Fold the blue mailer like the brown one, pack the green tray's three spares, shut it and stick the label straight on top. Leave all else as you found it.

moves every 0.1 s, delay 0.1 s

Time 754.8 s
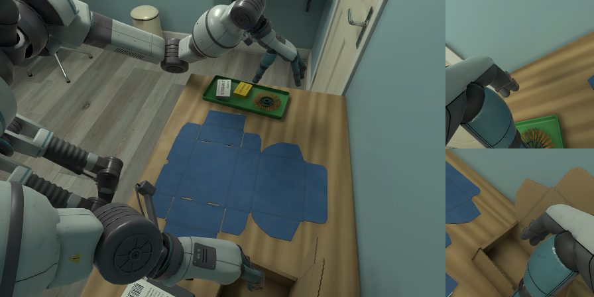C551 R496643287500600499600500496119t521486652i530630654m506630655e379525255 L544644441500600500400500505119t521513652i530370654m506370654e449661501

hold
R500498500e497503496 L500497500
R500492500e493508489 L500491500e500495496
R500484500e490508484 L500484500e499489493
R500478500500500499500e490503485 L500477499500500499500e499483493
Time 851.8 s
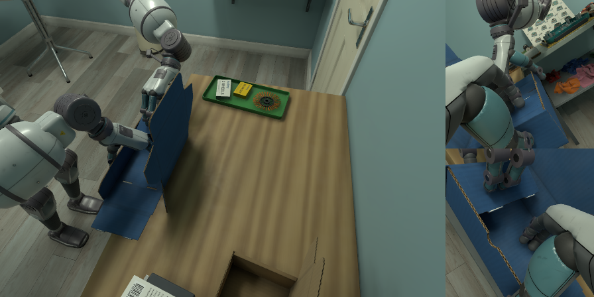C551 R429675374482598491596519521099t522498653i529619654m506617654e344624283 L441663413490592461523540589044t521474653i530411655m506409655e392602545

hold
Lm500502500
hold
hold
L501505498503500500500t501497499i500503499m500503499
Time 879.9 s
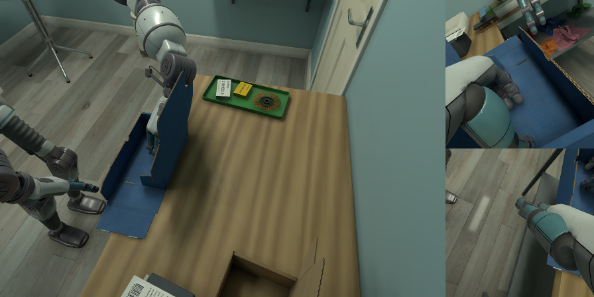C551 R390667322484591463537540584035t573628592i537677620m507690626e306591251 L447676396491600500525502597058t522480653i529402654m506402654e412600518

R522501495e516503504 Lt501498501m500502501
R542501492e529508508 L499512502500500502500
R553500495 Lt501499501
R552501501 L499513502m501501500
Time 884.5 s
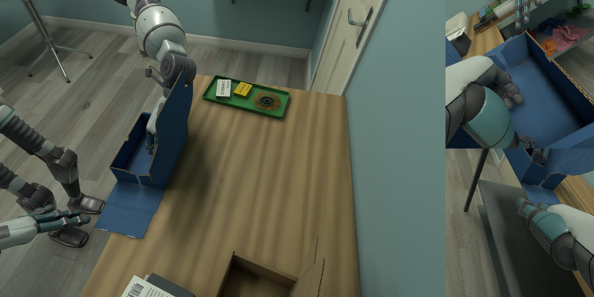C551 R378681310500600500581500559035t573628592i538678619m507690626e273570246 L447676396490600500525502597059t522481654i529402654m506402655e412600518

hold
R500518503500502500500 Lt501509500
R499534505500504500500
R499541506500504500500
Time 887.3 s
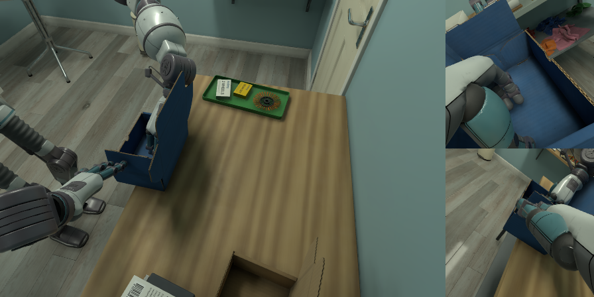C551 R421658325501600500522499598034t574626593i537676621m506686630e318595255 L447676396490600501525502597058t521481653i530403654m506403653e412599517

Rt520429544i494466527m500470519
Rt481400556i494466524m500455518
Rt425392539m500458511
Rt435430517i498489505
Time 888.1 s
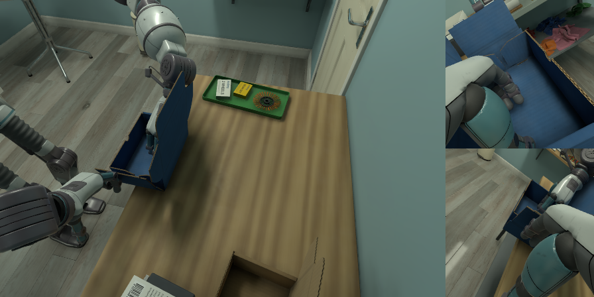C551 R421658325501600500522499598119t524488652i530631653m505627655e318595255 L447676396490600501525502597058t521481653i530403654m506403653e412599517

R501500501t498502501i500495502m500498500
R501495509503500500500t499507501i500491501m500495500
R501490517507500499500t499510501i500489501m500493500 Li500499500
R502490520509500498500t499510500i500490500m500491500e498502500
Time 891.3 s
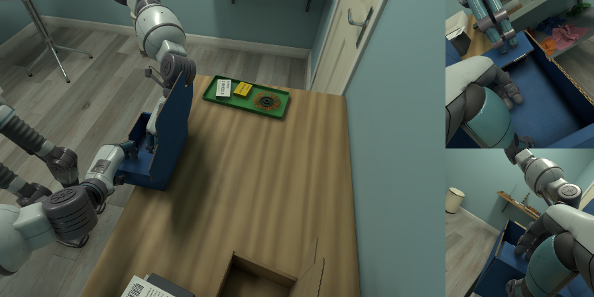C551 R428664362510590543520456588043t521527653i530590654m506591654e324615266 L447676396490600501525502597058t521481653i530402654m506403653e412600518

R501504501491500502500m500498500
R501504500495500501500
hold
hold
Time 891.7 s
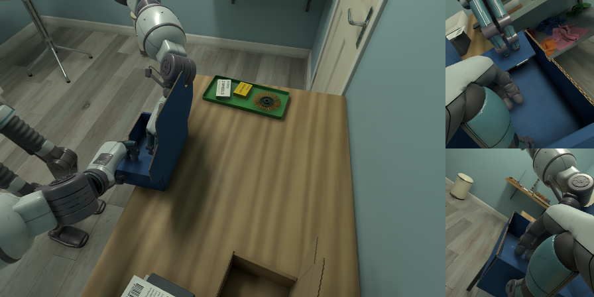C551 R428665362508593535520464591043t521527653i530590654m506590655e326612265 L447676396490600501525502597058t521481653i530402654m506403653e412600518

hold
R502504501497500501500t500501500
R503507502494500502500t500502500
R503511503493500502500t500506499i499497500m500498500
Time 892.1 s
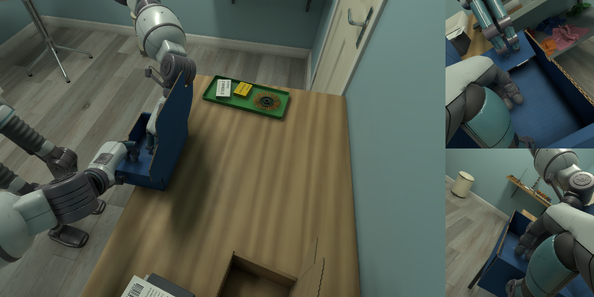C551 R428666363508595531521468592041t521528653i530590654m506590654e328611265 L447676396490600501525502597058t521481653i530402654m506403653e412600518

R502513503493500502500m500498500
R501515502494500502500
R502516501495500501500t500504500i500498500m500498500
R501516500496500501500
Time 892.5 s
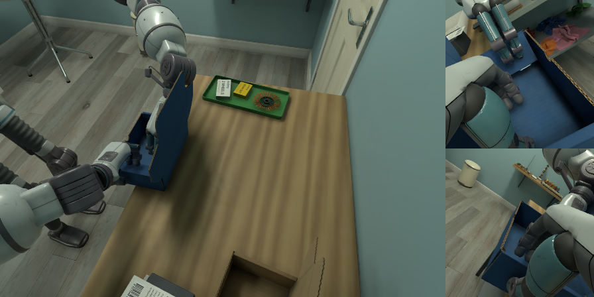C551 R428671363506597523521476595036t521531653i529587654m506588654e331611266 L447676396490600501525502597058t521481653i530402654m506403653e412600518

R501513500497500501500t500504500m500498500
R501509500t501505499i500497500m500497500
hold
Rt500502500i500498500m500499500
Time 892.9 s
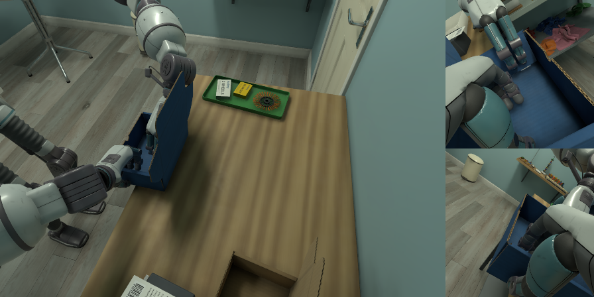C551 R428674363505598520521479595032t521533653i529585654m506586654e331611267 L447676396490600501525502597058t521481653i530402654m506403653e412600518

R502502500t500501500i501500500
Rt500502500i500498500
R503502499t501510498i500494499m500497499
R504502498
R504502498t501512497i500492498m500495499
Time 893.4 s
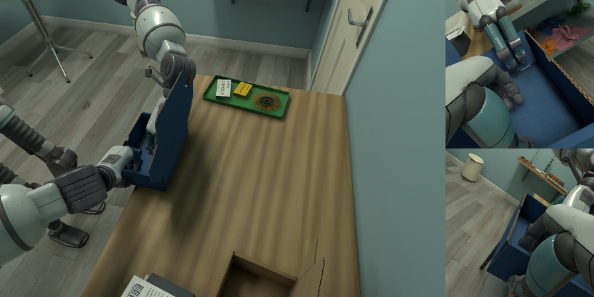C551 R428674362505598520521479595028t522535652i530583654m506584654e331611267 L447676396490600501525502597058t521481653i530402654m506403653e412600518

R504500498t500512497i500492498
R503499498t500512497m500496499
R502497498t499512497i500493498
R502495498501500500500t499512497i500493498m500497499
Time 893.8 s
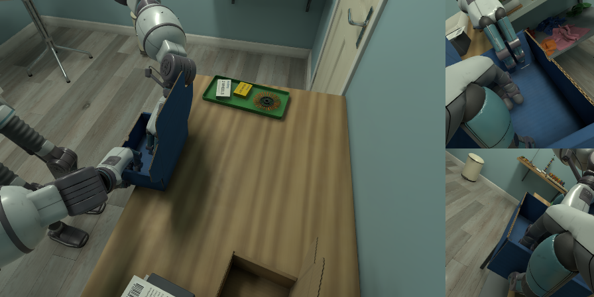C551 R428674361505598520521479595020t523539652i530580653m506580653e331611266 L447676396490600501525502597058t521481653i530402654m506403653e412600518

R502495497502500500500t499513496i500492498m500496499
R501496497502500499500t500513496i500491498
R501496497502500499500t501514496i499490498m500495499
R500495497503500500500t501514496i499489497
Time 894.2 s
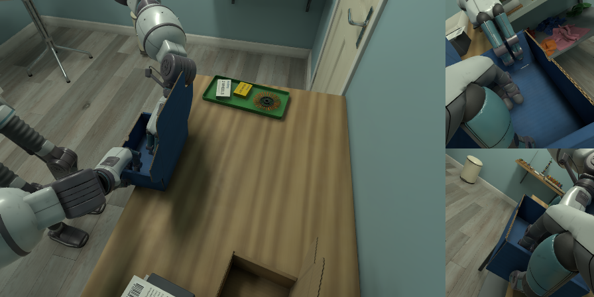C551 R429673360506597523521477595017t522542651i530579654m506579653e330611266 L447676396490600501525502597058t522481653i530402654m506403653e412599518

R500495496503500500500t501515495i499488496m500494498
R500496496503500500500t501516495i500487496m501493498
R500495496504500499500t502517495i500486495m501492497e494498497
R499496496505500499500t502517495i500485495e493499497
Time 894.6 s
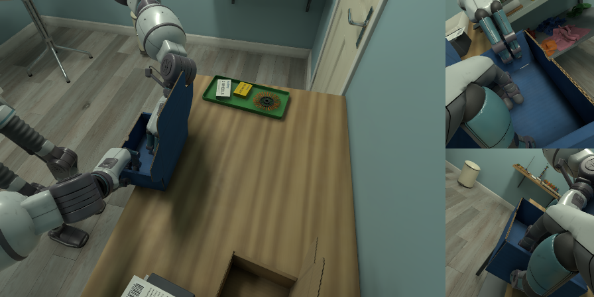C551 R428672360506596527521472594016t521543651i530579654m506579654e328612265 L447676396490600500525502597058t522481653i530402654m506403653e412600518

R499496496506500499500t502518494i500484495m500491497
R499497496506500499500t502519493i500483494m500490496
R499497495506500499500t502520493i500482494m500489496
R500497495506500499500t503521493i499481494
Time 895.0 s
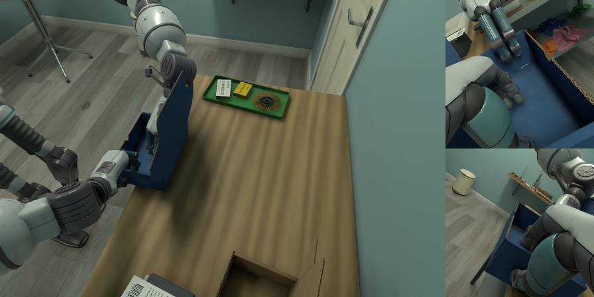C551 R428671359508594534521465591015t521544652i530579654m506579655e325613265 L447676396490600500525503597058t522481653i530402654m506403653e412600518

R499497496506500499500
R500497496505500499500t503522492i500480493m501488495
R500497497t504523491i500479492
hold
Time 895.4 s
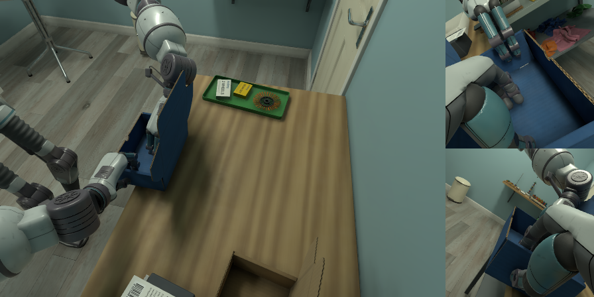C551 R428671359509591540520459589014t521544652i530578655m506579655e323616266 L447676396490600500525503597058t522480653i530402654m506403653e412600518

R500497499498500500500t504525490m501488494
R500497500495500501500
R500497500493500502500t504528489i500479492m500488495
R500497499495500502500 L499513503
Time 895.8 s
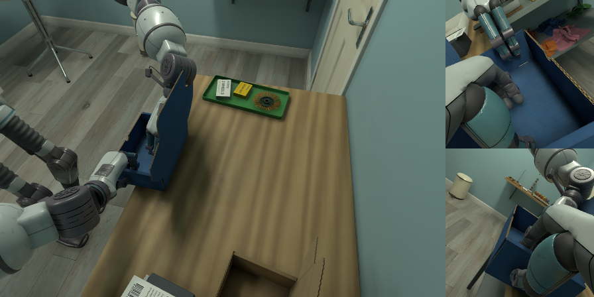C551 R428671359508594534521465591011t521544652i530575654m506576653e325613265 L447676396490600500525503597058t522480653i530402654m506403653e412600518

hold
R500498498
hold
hold
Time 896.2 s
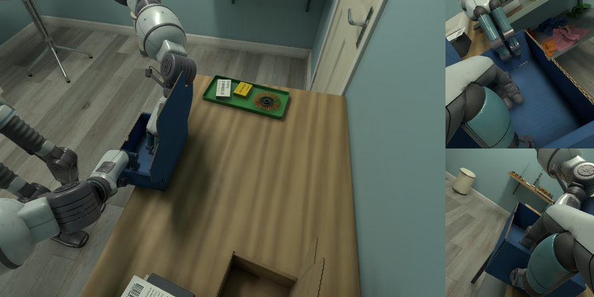C551 R428671359507594532521467592010t521544652i530574653m506575653e326613265 L447676396490600500525502597057t522480653i530402654m506402653e412600518

hold
hold
hold
hold
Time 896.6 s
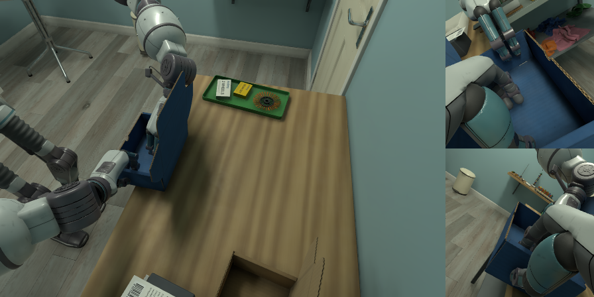C551 R428671359507594532521467592009t521544652i530574653m506574653e326613265 L447676396490600500525502597057t522480653i530402654m506402653e412600518

hold
R501498499499499500500t503522492i499486495m501493498
R501500499498499500500t501508498i500495499m500498500
R502501499496499501500t500499500i500501500m500501500
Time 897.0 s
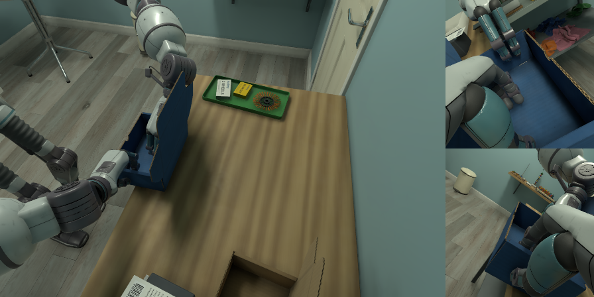C551 R428671359507595531521469593010t521544652i530574654m506575654e326613265 L447676396490600500525502597057t522480653i530402654m506402654e412600518

R502503500495500501500
R503508502495500501500i500500499m500501499
R503511502494500502500t500499500i500500499e510496501
R503511502494500502500t500497500i500502500m500503500e510495501
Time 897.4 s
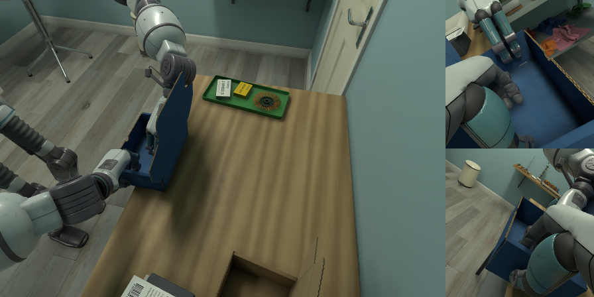C551 R429674359505597523521476595014t521542652i530576653m506577653e330611266 L447676396490600500525502597057t522480653i530402654m506402653e412600518

R503508502495500501500t500496500i500504500m500504500
Rt500496500
Rt500496500m500501500
Ri500501501m500500501
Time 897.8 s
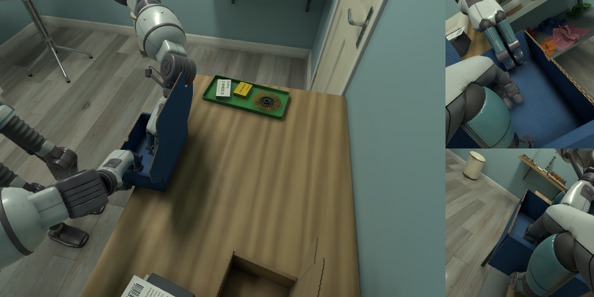C551 R429676360505598519521481596022t521538652i530580653m506580653e331610266 L447676396490600500525502597057t522480653i530402654m506402653e412600518

R501501500t500497501m500500501
Rt500500501i500502501
Rt500503500i500498500m500497500
Rt500505500i500496500m500495500
Rt500505500
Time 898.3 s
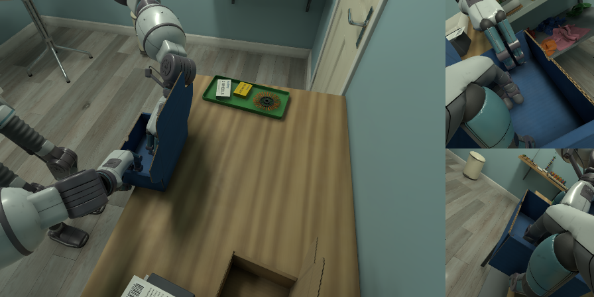C551 R429676360505598519521480596020t521538653i530579654m506578654e331610266 L447676396490600500525502597057t522480653i530402654m506402653e412600518

Ri500496500m500495500
Rt500504500i500496500m500501500
Rt500499500i500495500m500501500
Rt501505498i499497499m500497499
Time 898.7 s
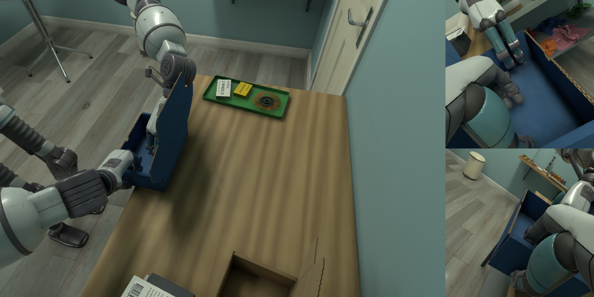C551 R429676360505598519521480596015t521541653i530575655m506577655e331610266 L447676396490600500525502597057t522480653i530402654m506402653e412600518

Rt502519494i499489496m501492498
Rt504531488i499481492m501488496
Rt504534486i500479491m501488495
Ri500479492m500489495
R502499501
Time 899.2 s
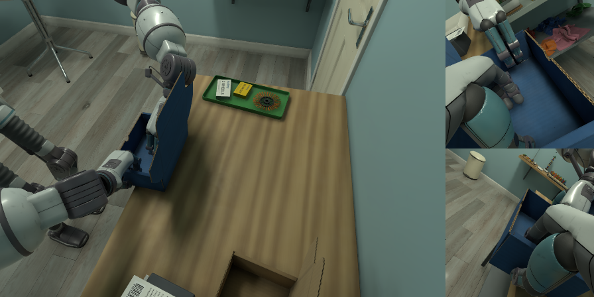C551 R429676359505598519521481596003t522547652i530570653m506571653e331610266 L447676396490600501525502597058t522480653i530402654m506403653e412600518

Ri498483493m500491496
R501498500501500500500
R501498500502500500500
R502497499503500499500
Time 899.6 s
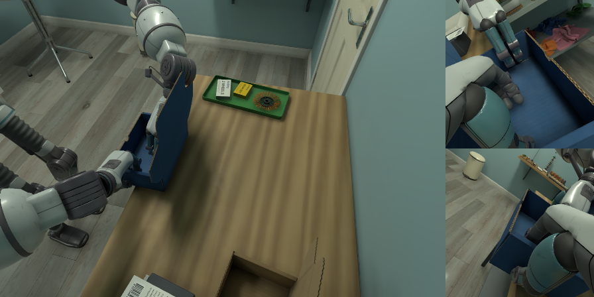C551 R428676359505598520521480596003t521547652i529570653m506571653e331610266 L447676396490600500525502597058t522480653i530402654m506403653e412600518

R502496499504500499500
R501496498504500499500
R501497498504500499500
R501497498504500500500
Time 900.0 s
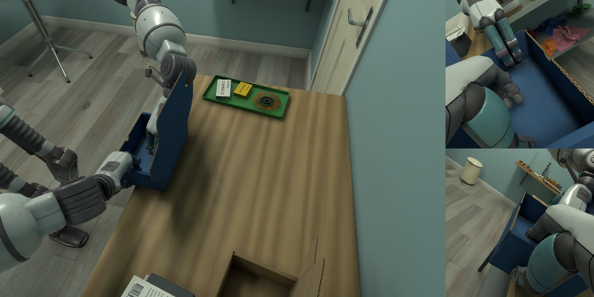C551 R429675359506597525521474594004t521547652i529571653m506571654e329612266 L447676396490600500525503597058t522481653i530402654m506403653e412600518

R501497497504500500500
R501497497504500499500
R501497498504500499500
R500497498504500499500t504529487i500481492
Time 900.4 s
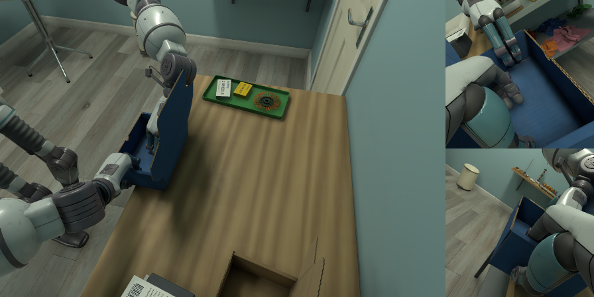C551 R429675359507595530520469593004t521547652i529571654m506572654e327613266 L447676396490600499525503597058t522480653i530402654m506403653e412600518

hold
R501497498502500500500
R501497498502500500500
hold
